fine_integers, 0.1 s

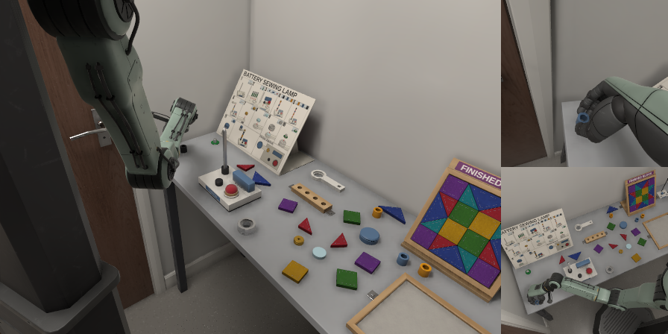R 569 351 48, -19 31 -93, 85 53 0, 17, tips 19 36 149, 31 72 150, 8 74 150, -14 50 70. Base. Camera -281 -465 704, 74 39 -54, 47 -88 2
56949,35133,4785,-13649,-24564,-2569,1735,1925,3636,14855,3095,7160,15000,768,7401,14995,-1365,4969,7022,0,0,0

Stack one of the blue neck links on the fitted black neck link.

56720,31425,8173,-14415,-24174,-2709,236,2172,5233,14437,2943,6330,14716,803,6672,14730,-1366,5036,6865,3,0,-3
